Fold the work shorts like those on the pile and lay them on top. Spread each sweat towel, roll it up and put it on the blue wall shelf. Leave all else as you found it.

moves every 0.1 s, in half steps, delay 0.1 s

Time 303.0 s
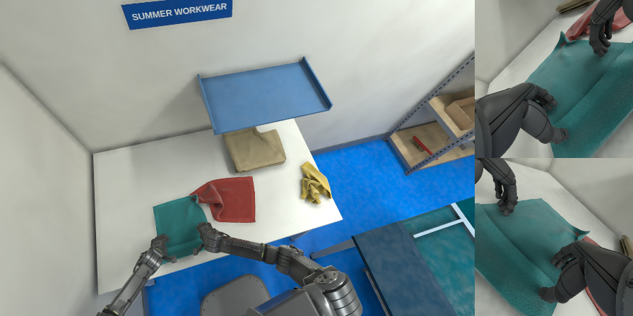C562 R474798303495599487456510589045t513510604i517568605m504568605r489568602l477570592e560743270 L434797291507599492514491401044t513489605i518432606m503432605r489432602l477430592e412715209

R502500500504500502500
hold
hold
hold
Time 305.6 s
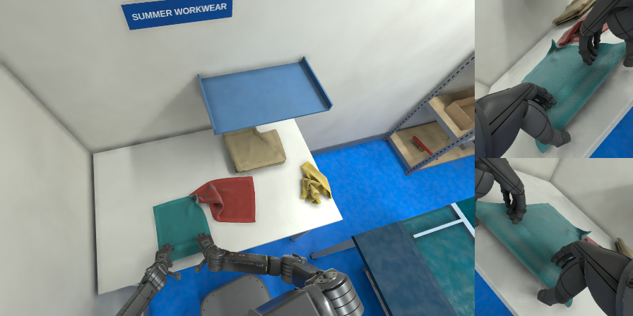C562 R474800290490599497454499589053t512506604i518572605m504572605r489572602l477574592e565746263 L441800279509600502509502400053t512494605i518428605m503428605r489428602l477426592e413718196

hold
Lm501501501r500499501
hold
Rr500499500 Li500500501
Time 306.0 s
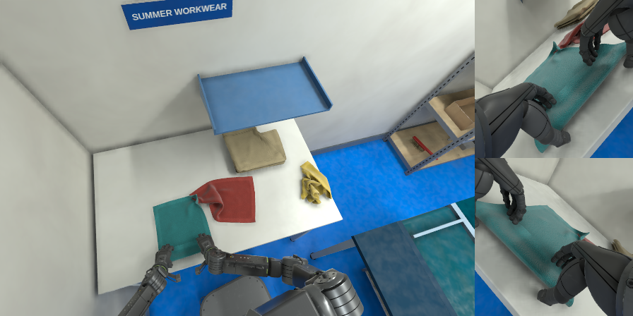C562 R474800290490599499454496589053t512506604i518572605m503573605r490573602l477574592e565746262 L441800279509600504509504400053t512494605i518428605m504428605r490427603l477426592e413718196

R502504500t500504500i500497500m500497500r500497500l500497500 Lt500498500i500504501m500503501r500502500l500501500
R500504504t500506500i500495500m500495500r500495500l500495500 L502502504t500496500i500506500m500505500r500504500l500504500
R499504508e495496514 L501502508i500504500m500505500r500504500
R497504510t500505500i500495500m500495500r500495500l500496500e495496514 L501502510t500496500i500504500m500505500r500505500l500503500
R499502508t500504500i500495500m500495500r500495500l500495500 L501502510t500496500i500505500m500505500r500505500l500504500e497498516
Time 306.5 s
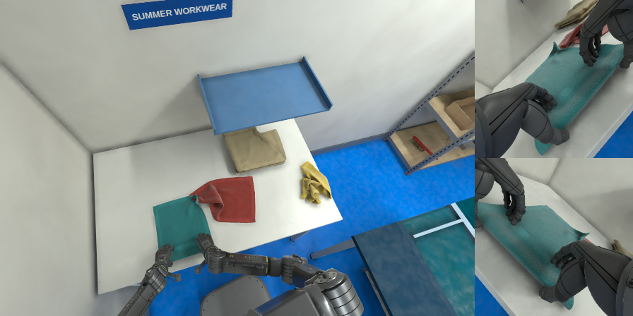C562 R474800291490599499454496589042t513512604i518567605m503568605r490568602l477568592e564745263 L441800280509600505509504400044t513490605i518433605m504433605r490432603l477430592e413718196

R498502506t500504500i500495500m500496500r500495500l500495500 L501502508t500496500i500505500m500505500r500505500
R498502506t500504500i500495500m500496501r500495500l500495500 L501502508t500496500i500505500m500505500r500506500l500503500
R498502506i500495500m500496501r500495500l500495500 L502502506t500496500i500505500m500505500r500506500l500503500
R498502506t500504500i500495500m500496501r500495500l500495500 L502500506t500495500i500506500m500505500r500506500l500503500
